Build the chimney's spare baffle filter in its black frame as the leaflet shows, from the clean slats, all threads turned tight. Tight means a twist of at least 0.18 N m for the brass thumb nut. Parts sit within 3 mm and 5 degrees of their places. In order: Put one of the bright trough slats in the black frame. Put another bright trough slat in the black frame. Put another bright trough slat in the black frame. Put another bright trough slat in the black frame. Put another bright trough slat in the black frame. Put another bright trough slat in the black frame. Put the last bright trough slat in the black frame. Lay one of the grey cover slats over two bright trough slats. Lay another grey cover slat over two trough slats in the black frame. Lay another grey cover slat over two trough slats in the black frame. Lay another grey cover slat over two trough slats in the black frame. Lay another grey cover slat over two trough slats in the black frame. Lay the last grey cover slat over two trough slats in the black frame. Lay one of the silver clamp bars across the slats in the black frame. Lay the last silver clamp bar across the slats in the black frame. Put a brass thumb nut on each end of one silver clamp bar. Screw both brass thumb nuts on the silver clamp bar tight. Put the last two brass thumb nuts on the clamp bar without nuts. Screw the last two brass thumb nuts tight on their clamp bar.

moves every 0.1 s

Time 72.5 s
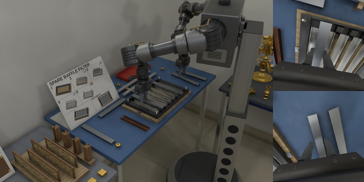C532 R578762720500600500571500570038e588662774 L507758633503600498563500578030e491657585

R501506500 L500504500
R501512499 L500509500
R501516498 L500510500
R500515499 L500508500
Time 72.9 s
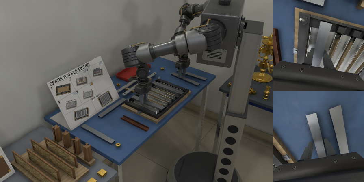C532 R579767719500600500571500570038e589665773 L507761633503600498563500578030e492659585

R501511500 L498504501
R500506500 L498502502
R500503500 L498502502501499502500
L500504500502499503500
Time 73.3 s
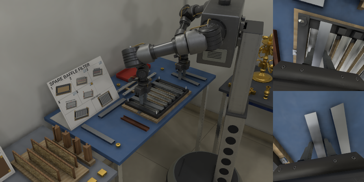C532 R579769719500600500571500570038e590667772 L507762634501600498562500578030e492660585

hold
hold
hold
R500500500500500500462
hold
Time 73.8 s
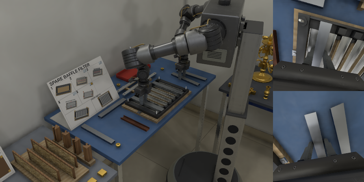C532 R579769719500600500571500570038e590667772 L507763634500600500562500578030e492660584

hold
hold
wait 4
L500500500500500500510
L500500500500500500506
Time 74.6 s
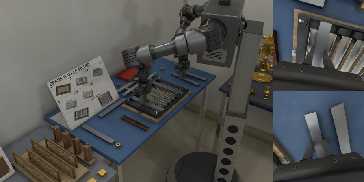C532 R579769719500600500571500570029e590667772 L507763634500600500563500578030e492660584

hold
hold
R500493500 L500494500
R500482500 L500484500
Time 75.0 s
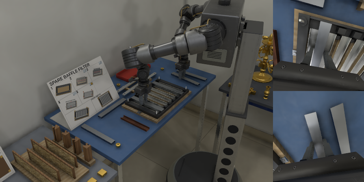C532 R579768719500600500571500570029e590666773 L507761634500600500562500578036e492660584

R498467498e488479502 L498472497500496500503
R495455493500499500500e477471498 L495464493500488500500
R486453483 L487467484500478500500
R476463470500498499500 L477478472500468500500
